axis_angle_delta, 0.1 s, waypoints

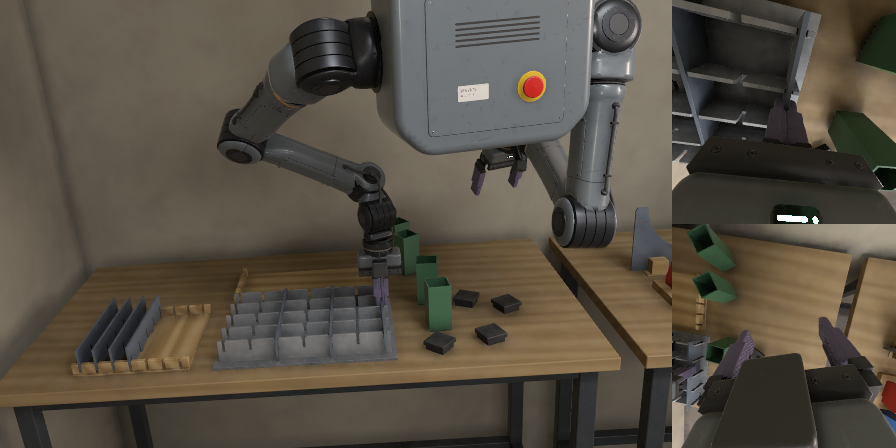R 407 -210 252, 43 4 -90, 15 -99 2, 94. L 266 124 56, 0 1 -100, -19 -98 0, 5. Base. Camera -1050 414 742, 93 -14 -34, -18 -98 -8

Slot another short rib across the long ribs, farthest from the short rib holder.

right position: 0.0 0.0 0.0; rotation: -0.10 0.91 0.41 0.5
left position: 0.0 0.0 -1.1; rotation: -0.82 -0.36 0.45 0.4; gripper: 0.0
base: 0.0 0.0 0.0
